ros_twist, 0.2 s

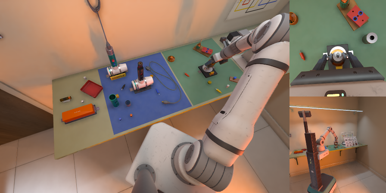R 733 45 77, 23 25 -94, 74 -67 0, 69. Base. Head 28 63. Camera -20 179 739, 40 21 -89, 47 -88 0

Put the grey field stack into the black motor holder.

twist: {linear: {x: 0.000, y: -0.001, z: -0.024}, angular: {x: 0.00, y: 0.00, z: 0.00}}
gripper: {position: 0.060}
cmd_vel: {linear: {x: 0.000, y: 0.000}, angular: {z: 0.00}}
head: {pan: 0.00, tilt: 0.00}
